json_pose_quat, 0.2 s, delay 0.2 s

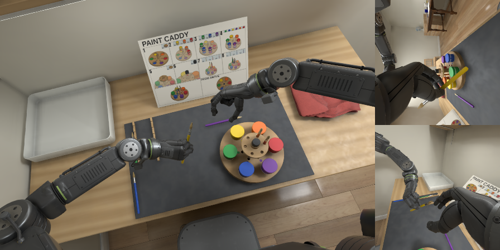R 466 -103 290, -39 40 -83, 67 74 5, 38, tips 12 14 104, 20 65 105, 5 65 105, -8 33 55, -18 32 50. L 443 29 173, 48 -53 -70, 66 75 -12, 4, tips 13 -30 105, 20 -47 105, 6 -47 105, -8 -35 50, -18 -34 45. Base. Camera 195 10 894, 40 0 -91, -22 -97 -9
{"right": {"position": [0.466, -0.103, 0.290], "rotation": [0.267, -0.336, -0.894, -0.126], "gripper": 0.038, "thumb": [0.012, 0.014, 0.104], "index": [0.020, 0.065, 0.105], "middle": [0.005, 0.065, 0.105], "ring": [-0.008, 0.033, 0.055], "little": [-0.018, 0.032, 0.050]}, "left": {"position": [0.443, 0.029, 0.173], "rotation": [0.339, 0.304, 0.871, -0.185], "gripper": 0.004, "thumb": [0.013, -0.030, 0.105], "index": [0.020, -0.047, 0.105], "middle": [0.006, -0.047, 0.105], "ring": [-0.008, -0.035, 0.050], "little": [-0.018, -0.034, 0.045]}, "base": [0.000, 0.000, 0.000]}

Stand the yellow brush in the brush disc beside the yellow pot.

{"right": {"position": [0.458, -0.093, 0.285], "rotation": [0.273, -0.329, -0.894, -0.132], "gripper": 0.039, "ring": [-0.008, 0.033, 0.054], "little": [-0.017, 0.032, 0.049]}, "left": {"position": [0.417, -0.036, 0.204], "rotation": [0.400, 0.360, 0.814, -0.220], "gripper": 0.000, "thumb": [0.013, -0.037, 0.102], "index": [0.020, -0.044, 0.104], "middle": [0.005, -0.044, 0.104]}}
